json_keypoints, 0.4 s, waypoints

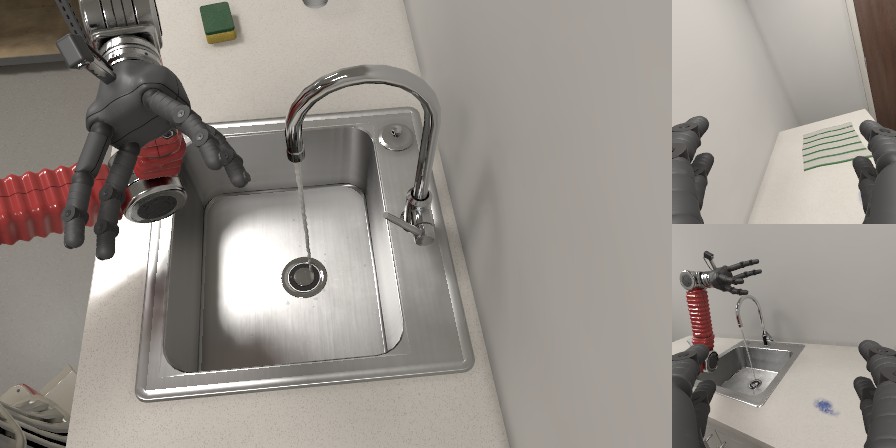R 385 18 1244, 31 95 -7, 94 -31 -12, 126, tips 18 -74 147, 18 74 147, -18 74 147, -18 -74 147. L 425 456 1346, 84 -54 -7, -52 -75 -41, 126, tips 18 74 147, 18 -74 147, -18 -74 147, -18 74 147. Camera 733 347 1754, -36 40 -85, 77 64 -2
{"right": {"points": [347.6, -95.6, 1253.0, 315.8, 41.2, 1253.5, 453.3, -4.7, 1235.5], "thumb": [18.4, -73.8, 146.7], "index": [18.4, 73.6, 146.7], "middle": [-18.4, 73.6, 146.7], "ring": [-18.4, -73.6, 146.7]}, "left": {"points": [324.7, 521.3, 1354.4, 386.9, 401.4, 1315.8, 463.1, 510.6, 1375.9], "thumb": [18.4, 74.0, 146.6], "index": [18.4, -74.1, 146.5], "middle": [-18.4, -74.1, 146.5], "ring": [-18.4, 74.1, 146.5]}}

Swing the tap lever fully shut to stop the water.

{"right": {"points": [347.5, -95.6, 1253.0, 315.7, 41.2, 1253.5, 453.2, -4.7, 1235.6]}, "left": {"points": [320.9, 520.8, 1346.2, 396.8, 411.6, 1308.0, 458.7, 524.4, 1356.8], "thumb": [18.4, 66.4, 146.7], "index": [18.4, -66.2, 146.8], "middle": [-18.4, -66.2, 146.8], "ring": [-18.4, 66.2, 146.8]}}
